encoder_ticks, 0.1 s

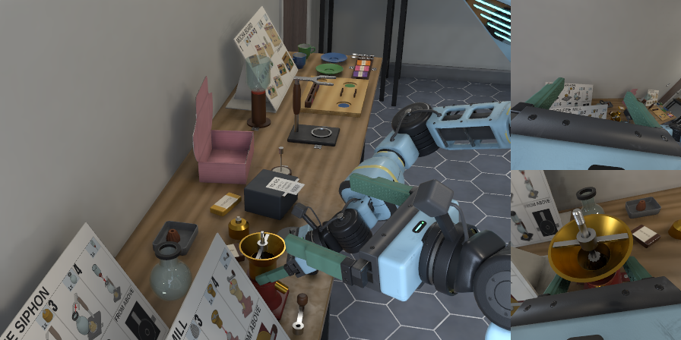R joints 78 36 -102 101 1 -60 -85, 572 -147 907, 85 7 -52, 9 -100 2, 81. L joints 44 58 30 131 -95 75 23, 380 362 1400, 89 -46 -7, -44 -88 16, 110. Torso joints 506. Base. Camera 315 949 1792, 21 -84 -50, -97 -23 -2
2934,2454,891,3194,2065,1362,1084,81,2547,2711,2393,3540,965,2903,2313,110,506,0,0,2048

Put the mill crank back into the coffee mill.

2945,2485,887,3275,2066,1313,1085,88,2549,2713,2394,3540,967,2903,2315,110,505,0,0,2048
